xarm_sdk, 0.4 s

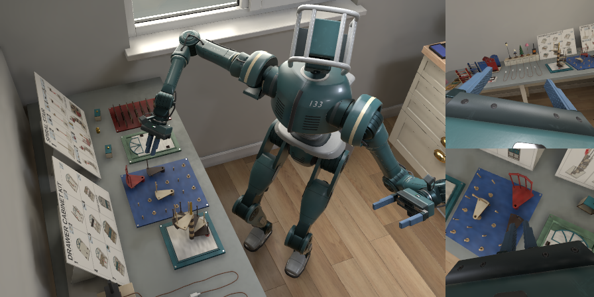R 437 -439 104, 54 5 -84, 9 -100 0, 15. L 319 435 287, 86 -51 -7, -49 -77 -41, 110. Base. Camera 1294 454 1411, -58 -38 -73, -58 82 4
right.set_servo_cartesian([437.4, -438.7, 104.3, -179.9, -32.5, 5.2])
right.set_gripper_position(116)
left.set_servo_cartesian([319.3, 435.0, 286.9, -99.6, -65.2, -112.1])
left.set_gripper_position(850)
base.move(0.0, 0.0, 0.0)

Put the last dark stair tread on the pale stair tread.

right.set_servo_cartesian([450.6, -436.6, 83.5, -179.9, -32.5, 5.2])
